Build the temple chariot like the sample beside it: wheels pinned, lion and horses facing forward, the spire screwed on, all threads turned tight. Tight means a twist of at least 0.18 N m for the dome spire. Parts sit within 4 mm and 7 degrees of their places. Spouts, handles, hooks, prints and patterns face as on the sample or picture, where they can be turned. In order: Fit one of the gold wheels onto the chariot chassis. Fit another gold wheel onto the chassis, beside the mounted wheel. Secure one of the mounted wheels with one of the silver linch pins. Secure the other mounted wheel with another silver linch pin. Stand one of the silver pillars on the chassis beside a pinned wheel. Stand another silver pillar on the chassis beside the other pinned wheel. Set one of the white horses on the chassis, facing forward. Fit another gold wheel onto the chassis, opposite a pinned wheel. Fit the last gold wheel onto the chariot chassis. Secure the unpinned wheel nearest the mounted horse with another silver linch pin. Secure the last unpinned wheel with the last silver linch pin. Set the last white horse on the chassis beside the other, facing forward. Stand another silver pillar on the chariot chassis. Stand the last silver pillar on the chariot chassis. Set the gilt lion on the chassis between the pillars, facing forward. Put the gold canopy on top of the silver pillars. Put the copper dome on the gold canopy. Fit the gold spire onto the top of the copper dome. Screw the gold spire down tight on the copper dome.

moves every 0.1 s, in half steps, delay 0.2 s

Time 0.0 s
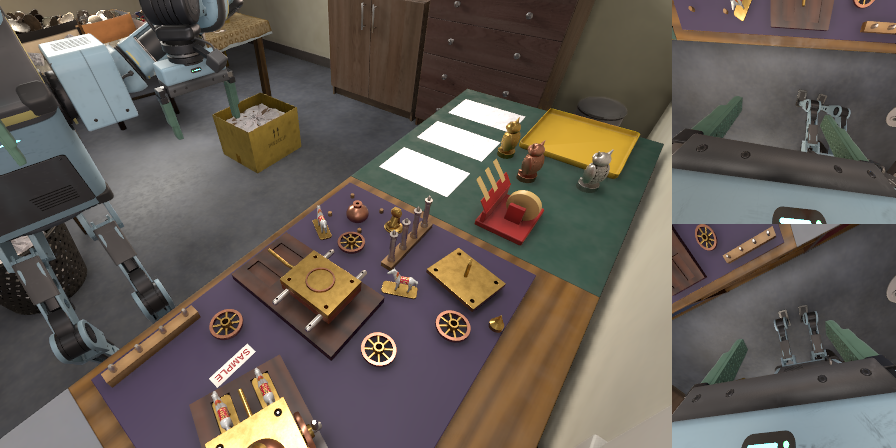C544 R369573352501600501423501436110e310536306 L433590412499600500423500437110e428549488

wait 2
B500503500
B501506499
B502508499
B502510498
B502513498
B502516498
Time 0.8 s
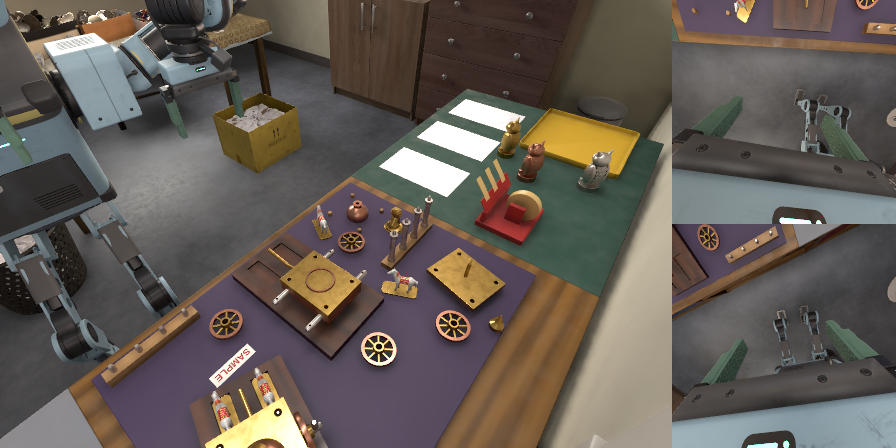C544 R371573353501600500423501437110e311536307 L435590413499600500422500437110e430549488

B503518497
B503520497
B504523497
B504525496
B505527496
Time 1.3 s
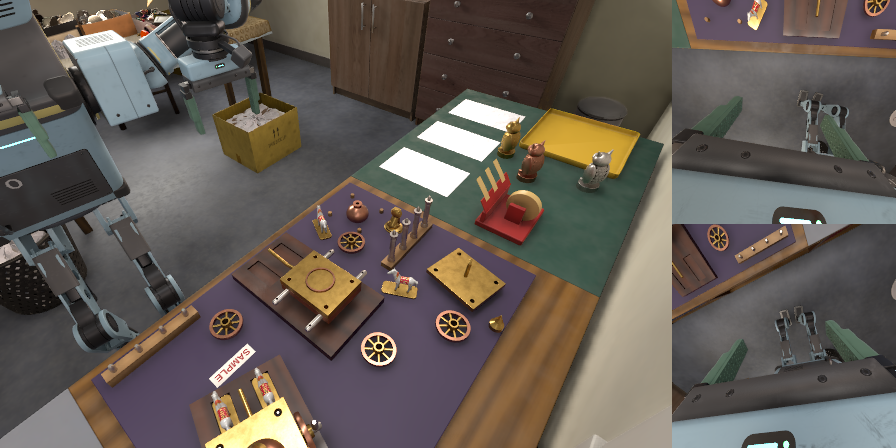C544 R379573357501600501422501437110e318536311 L443590417499600501422500438110e438549492

B505529496
B505530495
B505532495
B506534495
B506535495
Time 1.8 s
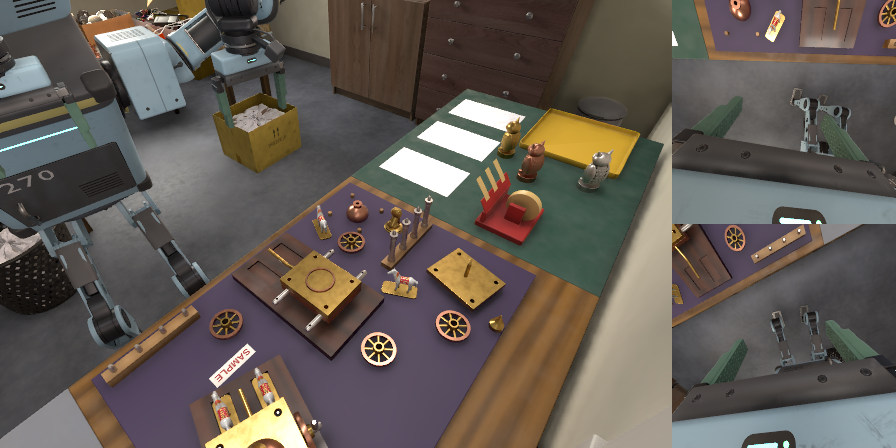C544 R391573364501600501421501439110e329536318 L457590422499600501421500439110e453549497

B506536494
B506537494
B506538494
B506539495
B507540494
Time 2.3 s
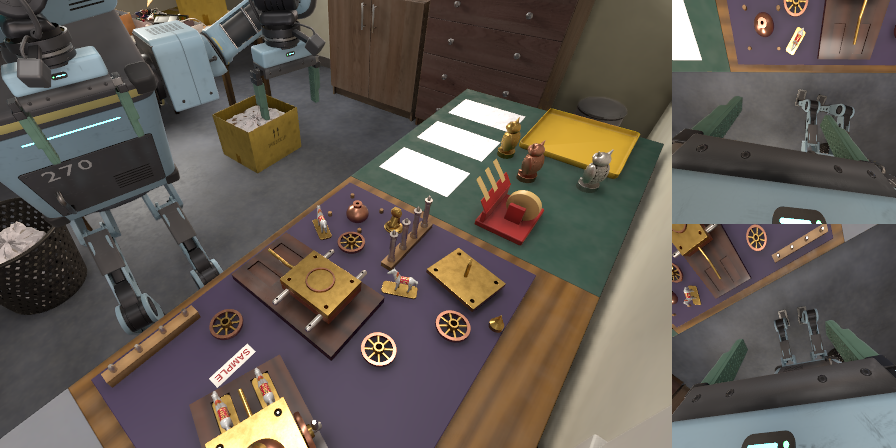C544 R407573372501600500420501440110e344536328 L474590429499600501420500441110e471549504

B507540494
B507540494
B507540494
B507540494
B506540494
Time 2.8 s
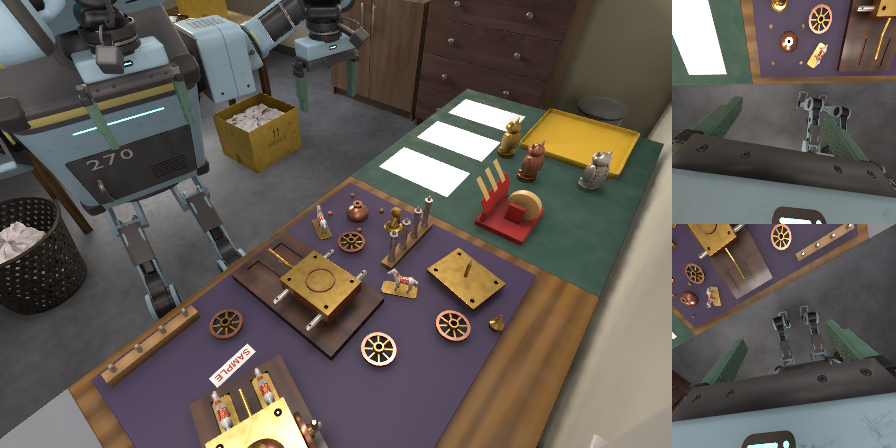C544 R425573380501600500418501442110e361536338 L494590436499600501418500442110e492549511

B506539494
B506538494
B506537495
B506537495
B506536495
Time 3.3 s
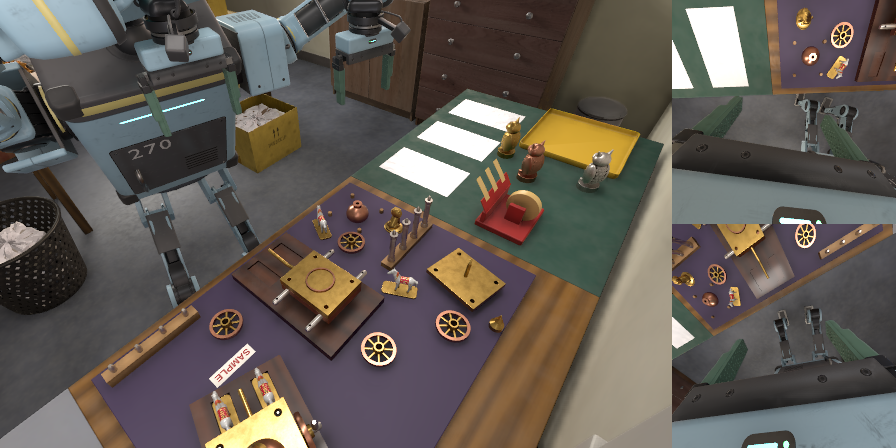C544 R443573389501600500417501444110e378536347 L513590442499600501417500444110e513549517

B506534494
B506532495
B505531495
B505529496
B505527496
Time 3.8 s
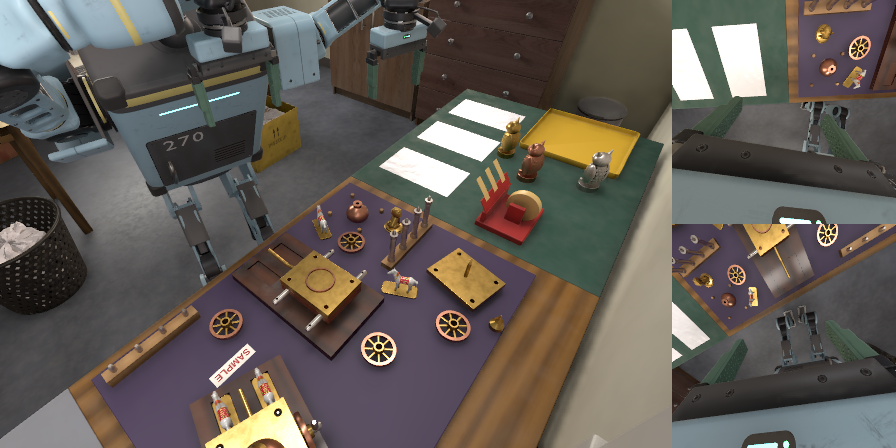C544 R459573395501600500416501446110e394536355 L530590448499600501416500446110e532549523

B504525496
B504523496
B503521497
B503519498
B503517498
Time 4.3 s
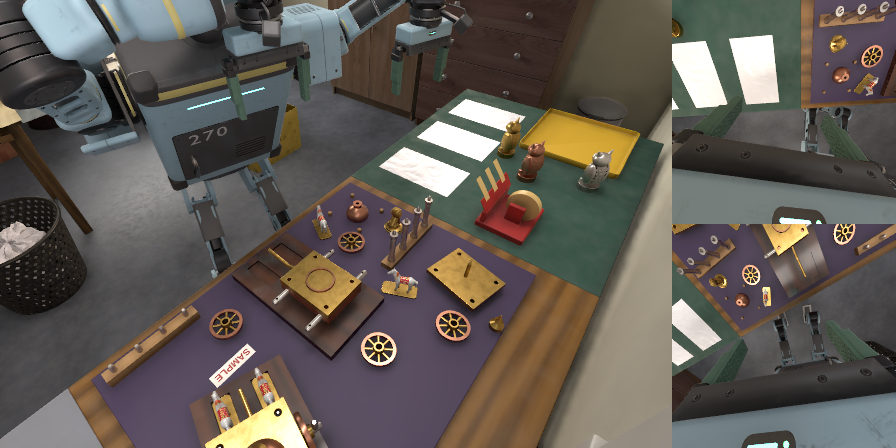C544 R471573400501600500415501447110e405536361 L542590451499600501415500447110e546549526

B502514498
B502511498
B502508498
B501506499
B500504500
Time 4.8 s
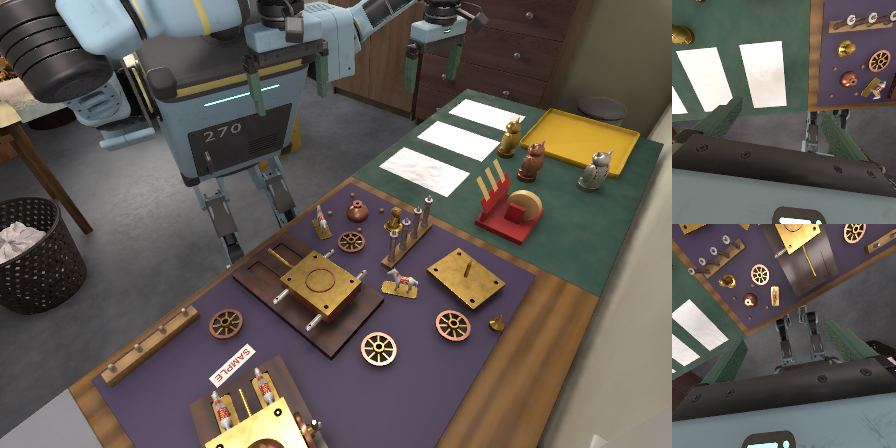C544 R478573403501600500415501447110e412536365 L549590453499600501415500448110e554549529

hold
hold
hold
hold
hold
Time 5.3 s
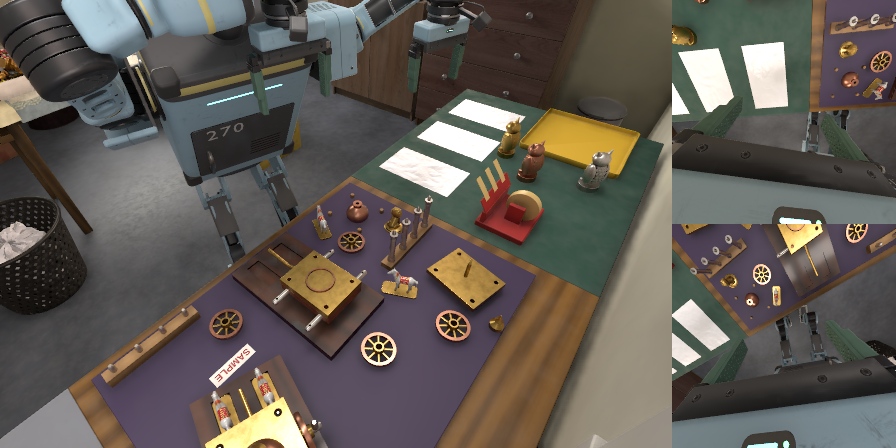C544 R479573403501600500415501448110e414536365 L551590454499600501415500448110e556549529

E499500
E486503
E459508
E428515
E407519
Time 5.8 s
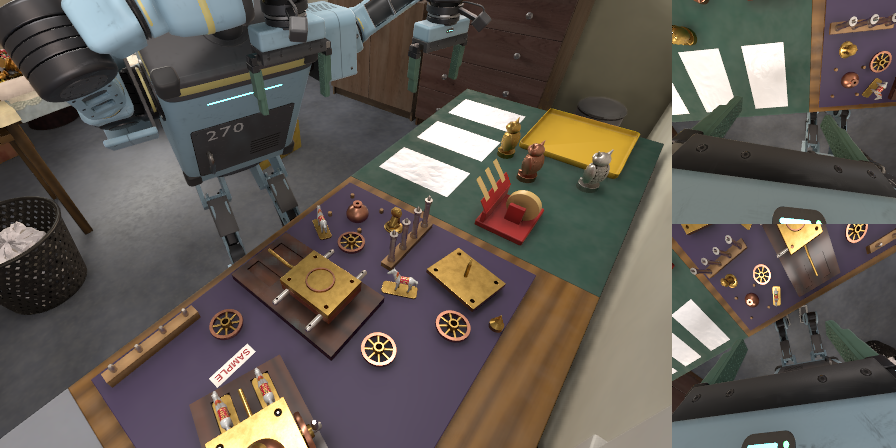C544 R479573403501600500415501448110e414536365 L551590454499600501415500448110e556549529

E405519
E426515
hold
hold
hold
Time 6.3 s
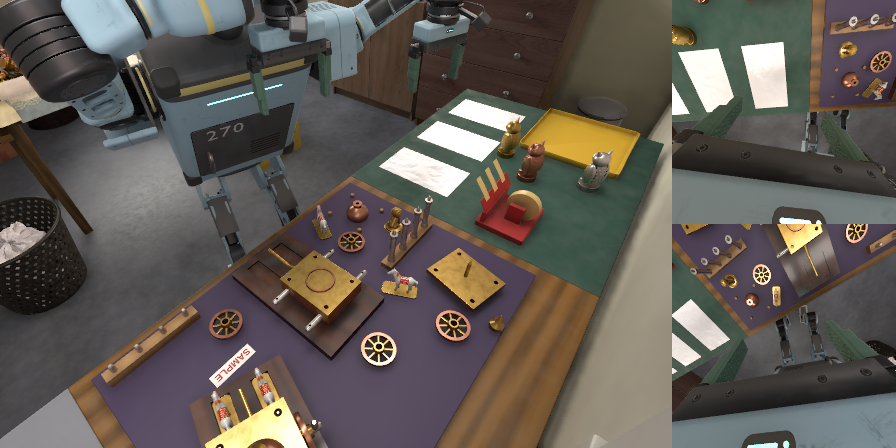C544 R479573403501600500415501448110e414536365 L551590454499600501415500448110e556549529

hold
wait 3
L501500498
L502504490495502498500
L508510477486504496500e513528500
L513516462476506496500e521550498
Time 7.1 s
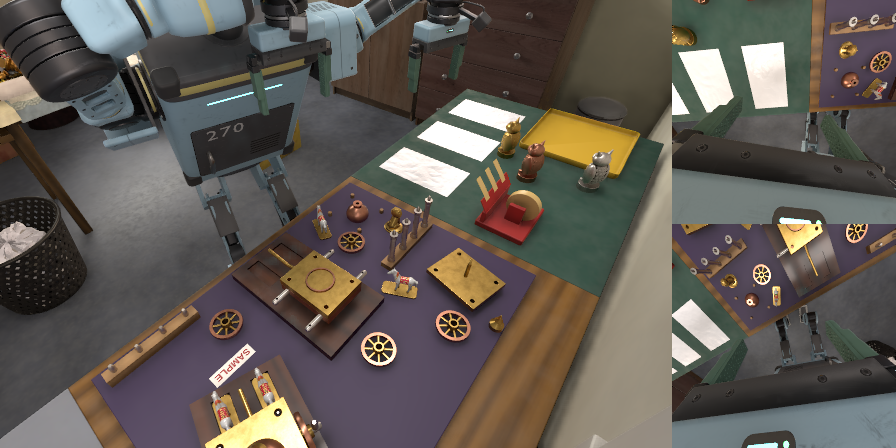C544 R479573403501600500415501448110e414536365 L551590453500600500415500448110e556549529

L519518449466506493500e522564501
L522514442458506490500e521576503
L526506442455504488500e518584504
L531500446452500489500e510588511
L535492457452494489500
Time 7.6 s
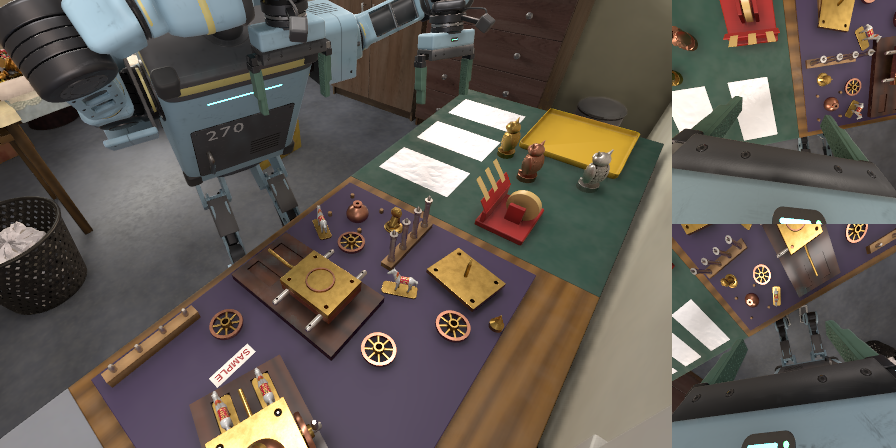C544 R479573403501600500415501448110e414536365 L555594441506596472412492454110e561563529

L536486470457492489500e498580514
L532486482467492490500e494562513
L524492491477494492500e492540514
L513494495486496496500e495524506
hold
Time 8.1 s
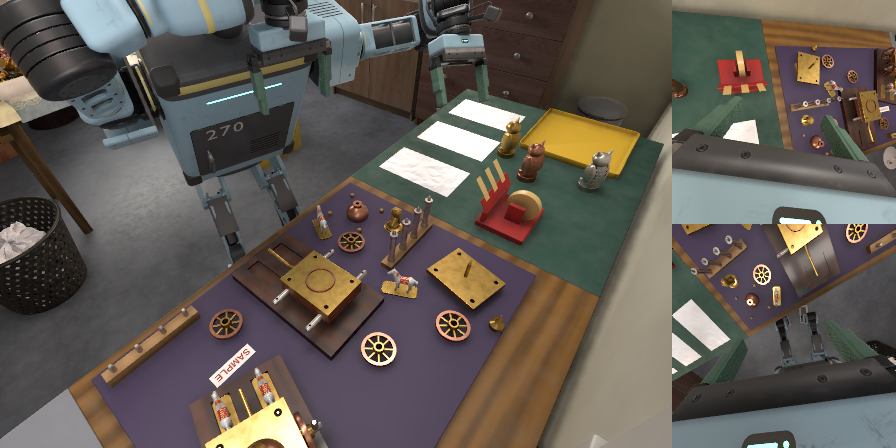C544 R479573403501600500415501448110e414536365 L564592432517578439413483454110e561584533

hold
hold
R511522494495500498462
R524548491488500492500
R530574487483502490500
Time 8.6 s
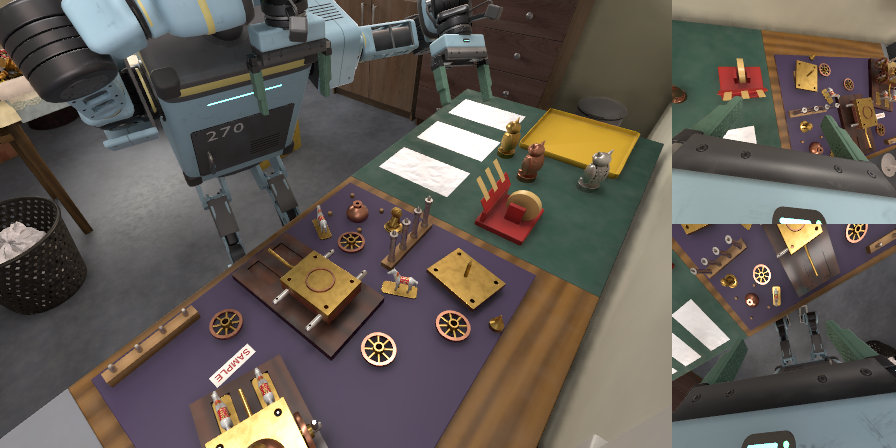C544 R479573403501600500415501448110e414537365 L565591432518575437413482454110e561587534

R531590485481502489500
R530598487481502489500e520522496
R530600487479502488500e524522500
R528600486479502488500e528526502
R528598486480500486500e530530502
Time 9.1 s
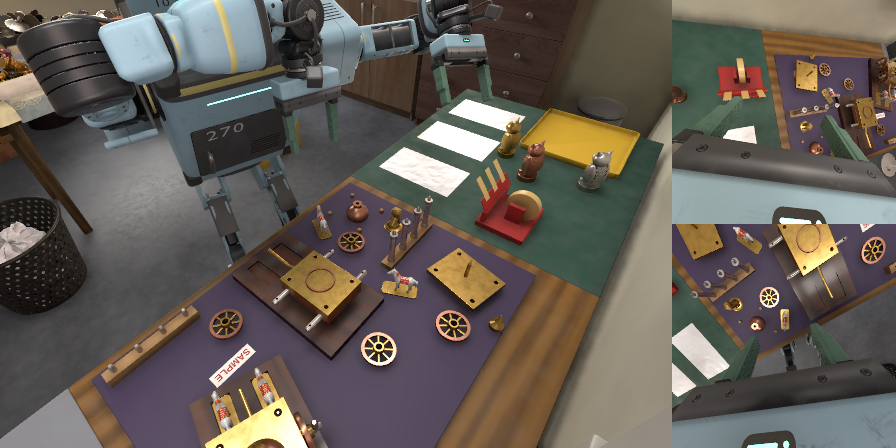C544 R487596399510598483414500449072e418542364 L565591432518575437413482454110e561587534

R531598485480500486500e534530507
R530598487481502489500e541532512
R530598487479502488500e544534515
R530596487480500486500e545540518
R528590486482500487500
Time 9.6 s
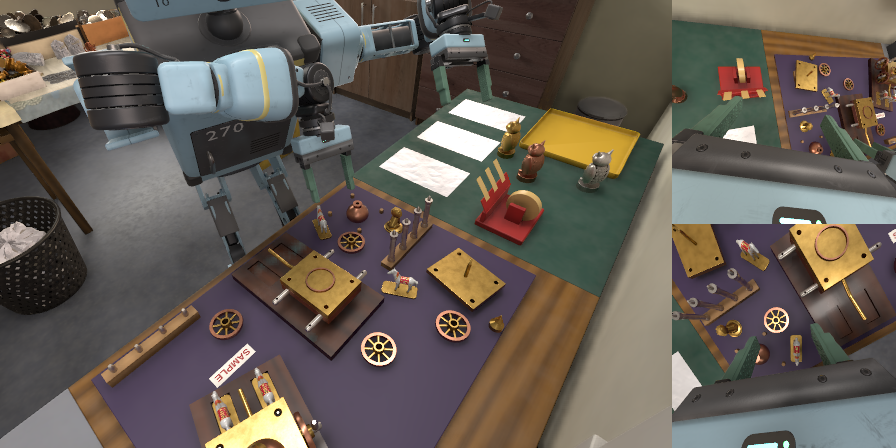C544 R496623396520591465413500450072e428550366 L565591432518575437413482454110e561587534

R525582487483502490500
R520566489486500492500
R515546491492500494500
R507524494495500496500
R503508499
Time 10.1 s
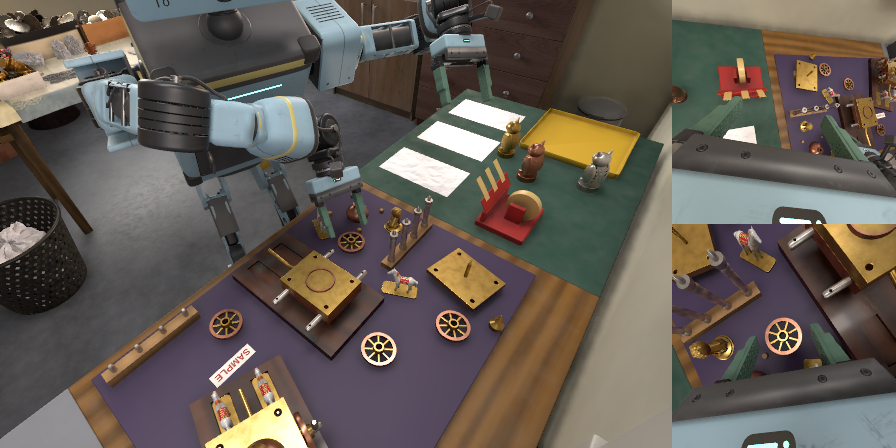C544 R502645392528583451413500451072e439562371 L565591432518575437413482454110e561587534

hold
hold
R504518495e506506505
R510534493
R509534495500498500500
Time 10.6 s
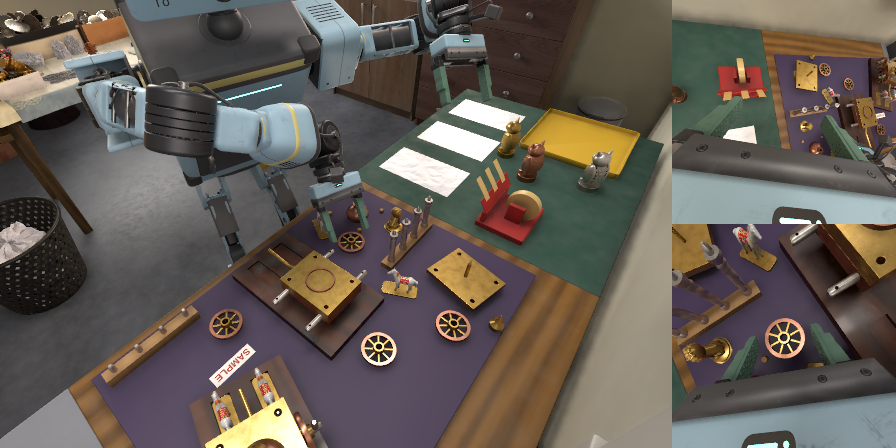C544 R503647392529582450413501451072e440564371 L565591432518575437413482454110e561587534

R503524497
R501512498
hold
hold
hold
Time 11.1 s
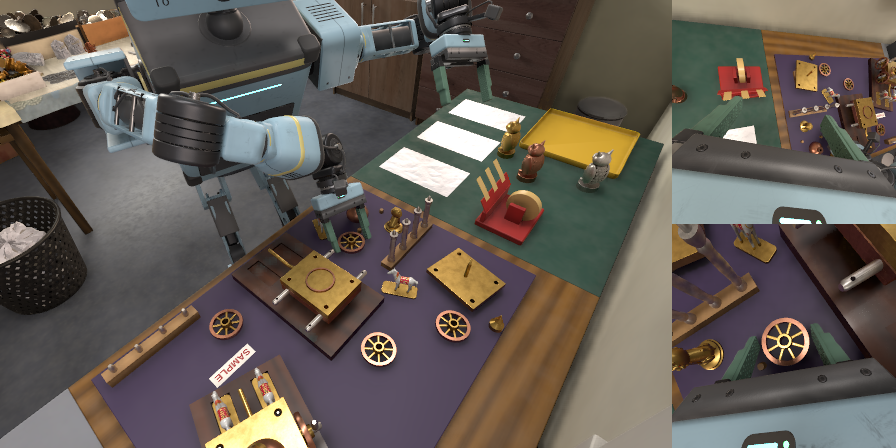C544 R505654391529582450413501450072e442568372 L565591432518575437413482454110e561587534

R498500499500500500460
R498500499500500500460
R500500500500500500460
R500500500500500500490
R500492500500500500490
R500480500500500500490
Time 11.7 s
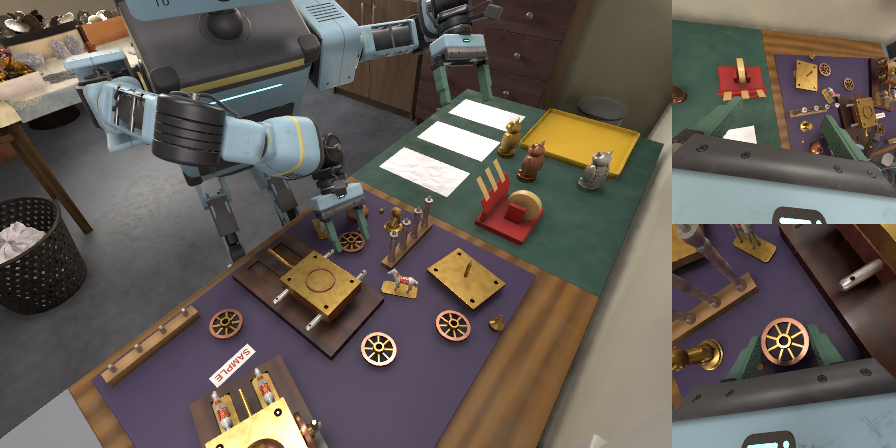C544 R504654391529582450413501450063e442568372 L565591432518575437413482454110e561587534

R498462495506502496500
R494446489515508487500e459466468
R485440480523510479500e436464451
R477438472528512477500e417470440
R474440466530512478500
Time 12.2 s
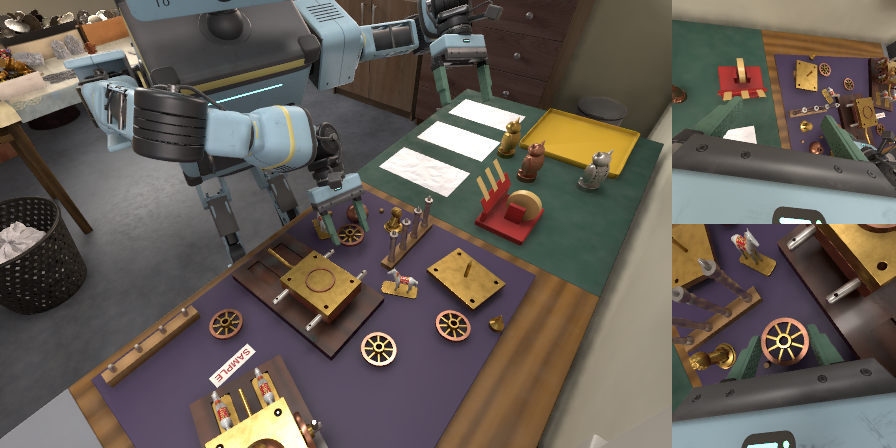C544 R503645389533583455412510454063e437564369 L565591432518575437413482454110e561587534

R471446463530512478500
R468448459531512479500
R467452456532512482500
R465454456532512484500e395502465
R464458453532512484500e395502474
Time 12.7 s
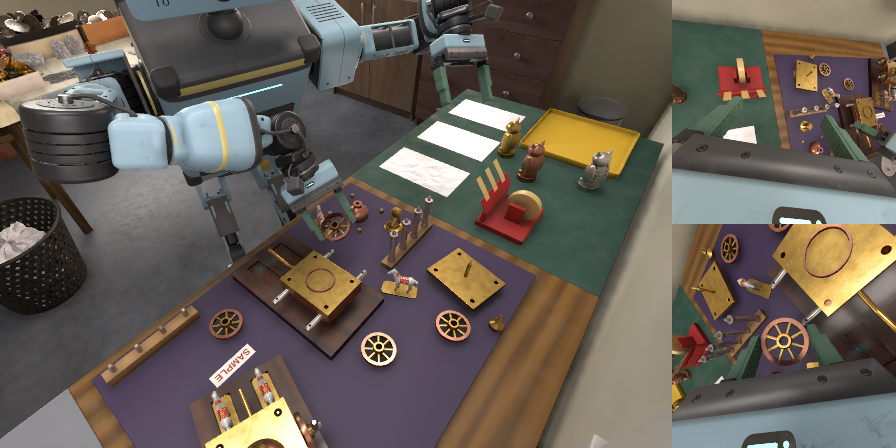C544 R495629379546585475413539471063e412560353 L565591432518575436413482454110e561587534

R462460452533512484500
R460464449534512487500
R459470446534512489500
R456478447534512489500
R457484445535512490500
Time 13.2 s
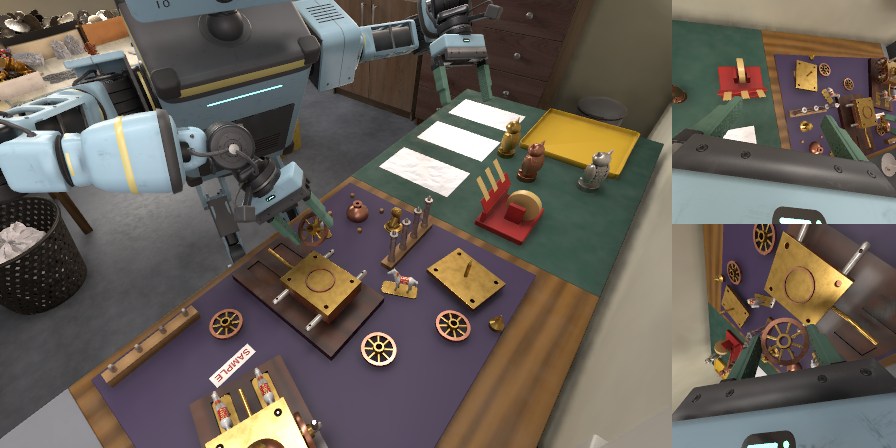C544 R485618366556582495417556496063e384563346 L565591432518575436413482454110e561587534

R455494444537510491500e429532505
R455504444536510492500
R457516445536510494500
R459530450537508495500
R464542457537508495500
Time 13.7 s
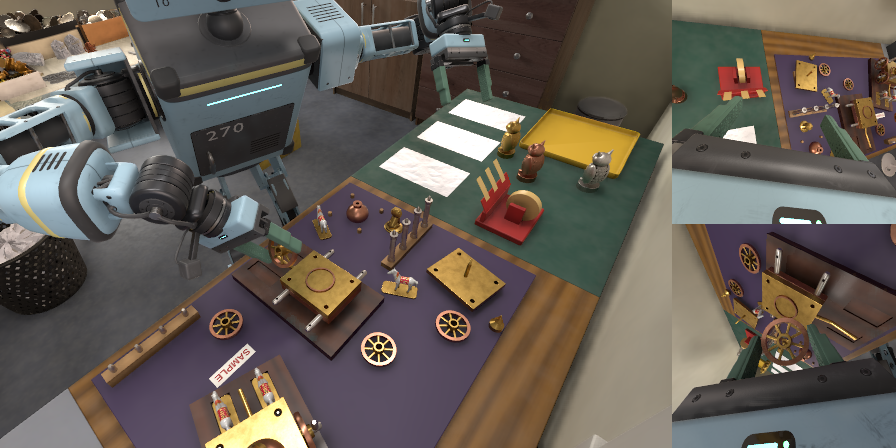C544 R473617351564575516424560524063e362572346 L565591432518575437413482454110e561587534

R470552464537508497500
R476560471538506500500
R480568480538506500500
R488572488538506500500
R495566496533504500500e518540499
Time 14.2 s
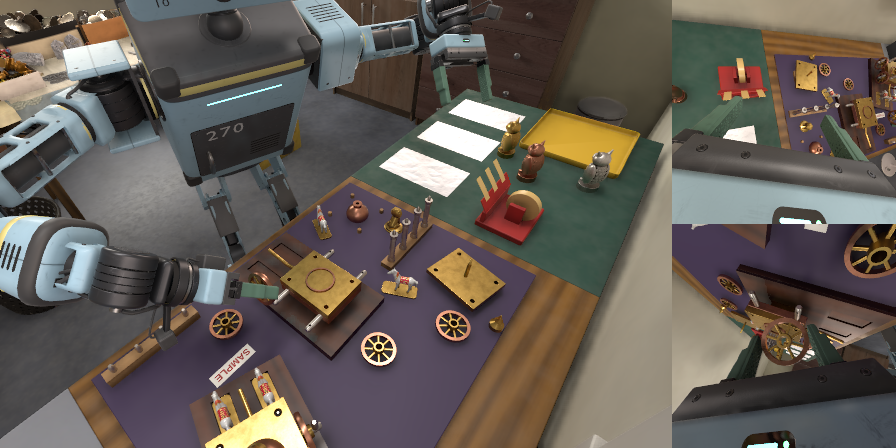C544 R464630340568564536428549548063e355586348 L565591432518575437413482454110e561587534

R502554505525504503500e521530498
R504536506516502503500e515522500
R502516505
hold
hold
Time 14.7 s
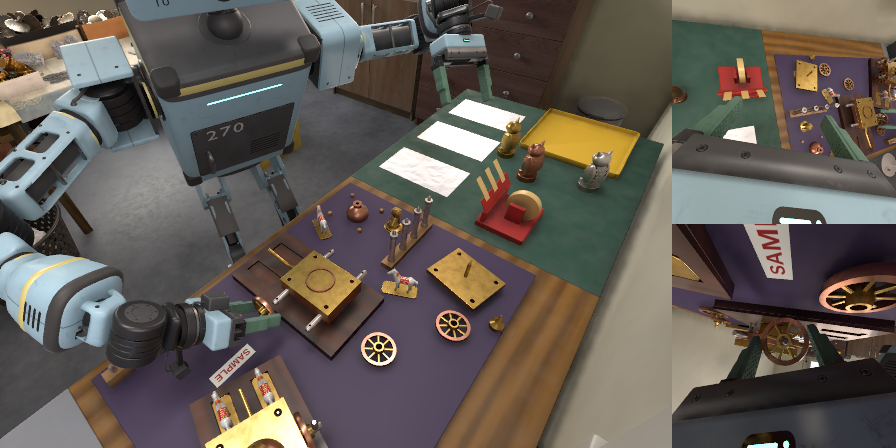C544 R463644340568555548429535561063e359596348 L565591432518575437413482454110e561587534

R506498505
R511498509
R512498512
R510498511
R515500516
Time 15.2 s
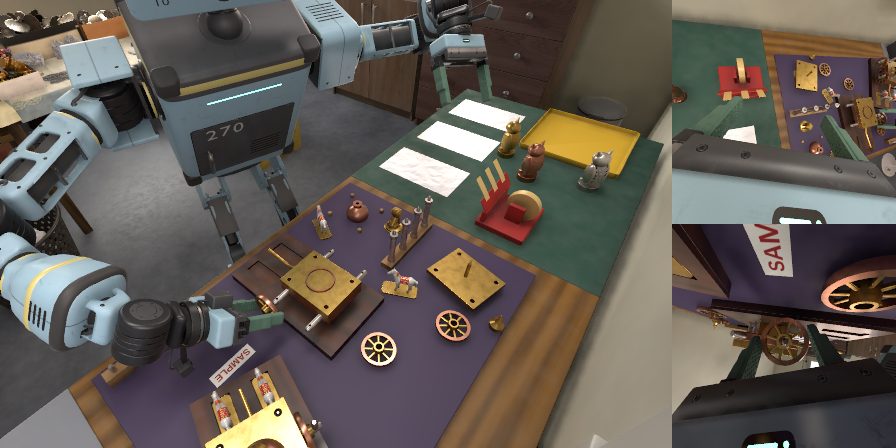C544 R465644341568555548429535561063e360596348 L565591432518575437413482454110e561587534

R519500522
R521500527
R520498524500502500500
R516498518
R508500510
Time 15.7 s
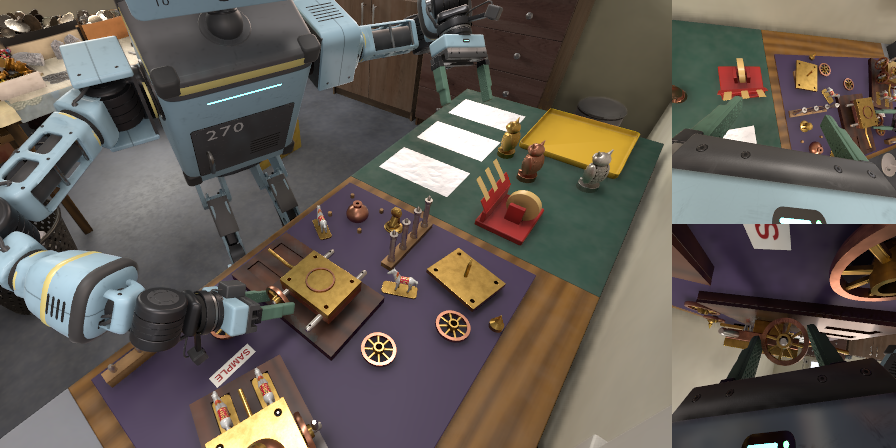C544 R469644347568555548429535561063e362597347 L565591432518575437413482454110e561587534

R504500506
hold
hold
R502500501500500500510
R502500501500500500509
R500500500
